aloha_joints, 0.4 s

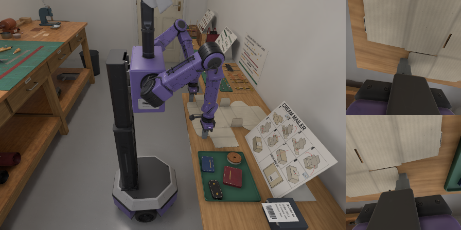R joints 134 5 16 127 -56 -20 71, 363 -172 13, 0 -1 -100, 3 -100 0, 0. L joints 127 42 22 131 -81 -50 88, 354 223 12, 0 0 -100, 2 -100 0, 0. Torso joints 740. Base. Camera 44 -1055 841, 11 79 -60, 99 -11 5
[2.220, 0.736, 0.387, 2.285, -1.408, -0.865, 1.535, 0.00, 2.342, 0.094, 0.280, 2.223, -0.976, -0.357, 1.243, 0.00, 0.740, 0.000, 0.000, 0.000]

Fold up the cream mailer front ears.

[2.263, 0.740, 0.391, 2.306, -1.364, -0.883, 1.526, 0.00, 2.382, 0.116, 0.303, 2.242, -0.941, -0.397, 1.236, 0.00, 0.739, 0.000, 0.000, -0.001]
